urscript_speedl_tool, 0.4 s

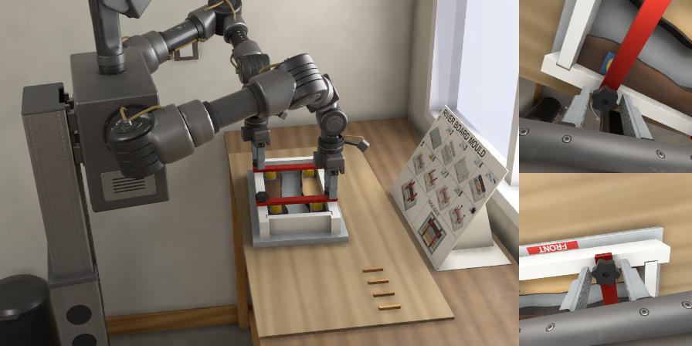R 158 914 1682, 0 100 0, 15 0 -99, 42. L -37 914 1871, 0 100 0, 28 0 -96, 42. Base. Camera 1904, -2 45 89, 100 4 0

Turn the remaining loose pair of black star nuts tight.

speedl(in_tool([0.001, 0.000, 0.001, 0.00, 0.01, -2.19]), a=5) # right
rq_move(157) # right
speedl(in_tool([-0.001, -0.001, -0.001, -0.01, -0.01, -2.18]), a=5) # left
rq_move(157) # left
set_base([0.000, 0.000, 0.000])
